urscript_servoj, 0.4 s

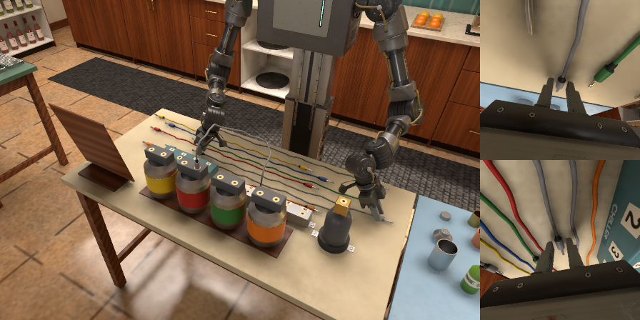R joints 8 17 -32 91 -2 -100 -59, 418 -277 24, 0 -37 -93, 100 1 0, 25. L joints 4 29 -15 87 -23 -91 -53, 409 468 23, -1 50 -86, -100 -1 0, 25. Torso joints 926. Base. Camera 1361 451 935, -67 -38 -63, -50 87 0
servoj([0.1445, 0.2934, -0.5644, 1.5903, -0.0266, -1.7498, -1.0366]) # right
rq_move(198) # right
servoj([0.0663, 0.5051, -0.2693, 1.5183, -0.4033, -1.5872, -0.9216]) # left
rq_move(197) # left
set_torso([0.926])
set_base([0.000, 0.000, 0.0000])

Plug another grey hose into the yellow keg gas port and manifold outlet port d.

servoj([0.1577, 0.2986, -0.5982, 1.5493, -0.0269, -1.7212, -1.0109]) # right
servoj([0.0863, 0.5193, -0.3262, 1.4752, -0.3853, -1.5633, -0.8919]) # left
set_base([0.000, 0.000, 0.0002])
